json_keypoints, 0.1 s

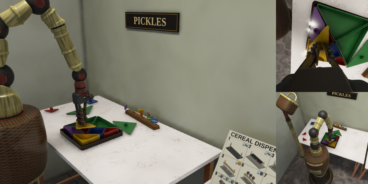R 383 -168 118, 0 2 -100, 100 2 0, 20. Base. Camera -626 -1242 757, 79 53 -31, 56 -83 -1
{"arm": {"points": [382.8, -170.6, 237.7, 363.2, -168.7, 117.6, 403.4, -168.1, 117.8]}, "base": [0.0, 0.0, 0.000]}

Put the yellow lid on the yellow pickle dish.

{"arm": {"points": [361.2, -200.5, 238.2, 350.6, -201.5, 118.2, 370.7, -197.6, 118.2]}}
